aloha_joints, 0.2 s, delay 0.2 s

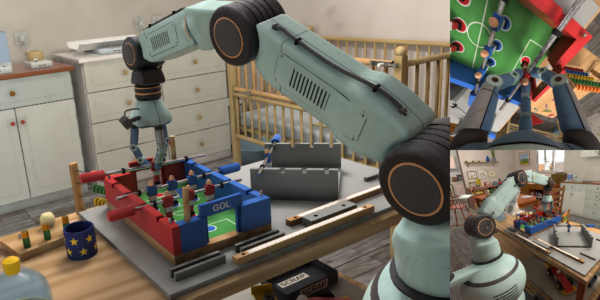R joints 75 50 52 12 75 6, 164 -634 116, 1 1 -100, 10 -99 -1, 14, tips 0 -11 148, 14 10 149, -14 10 148. Torso joints 163. Base. Camera 519 505 489, -41 -87 -29, -89 44 -7
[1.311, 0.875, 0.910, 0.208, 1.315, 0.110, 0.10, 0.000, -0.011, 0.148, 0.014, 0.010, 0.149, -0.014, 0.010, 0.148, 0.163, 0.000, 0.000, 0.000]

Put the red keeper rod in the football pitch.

[1.303, 0.864, 0.941, 0.187, 1.275, 0.121, 0.00, 0.000, 0.011, 0.135, 0.003, -0.004, 0.141, -0.003, -0.003, 0.141, 0.163, 0.000, 0.000, 0.000]
